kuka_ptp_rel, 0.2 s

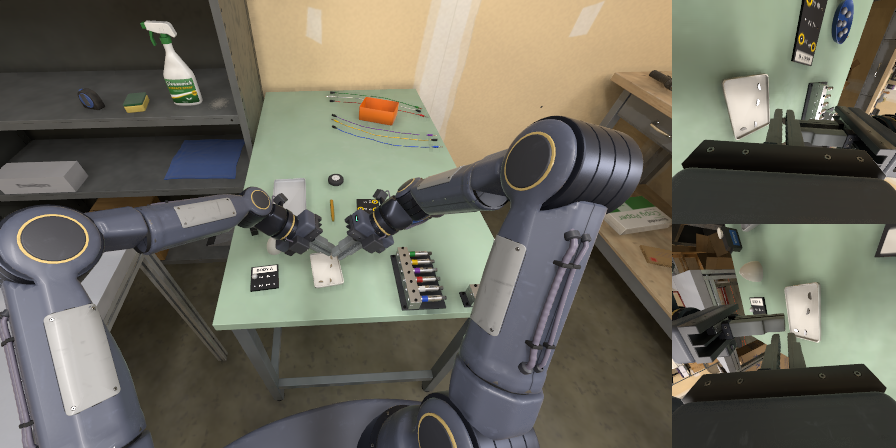R joints 4 31 -9 104 40 51 -32, 471 -136 89, 10 70 -70, -10 -70 -71, 10. L joints -1 58 30 84 0 41 10, 496 -115 77, -11 -70 -71, -10 -70 71, 4. Torso joints 476. Base. Camera 50 -20 668, 65 -17 -74, -25 -97 0

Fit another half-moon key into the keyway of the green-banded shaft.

R: PTP_REL {A1 0.01, A2 1.12, A3 0.53, A4 0.38, A5 1.04, A6 -1.68, A7 -0.55}
L: GRIP(6.0)
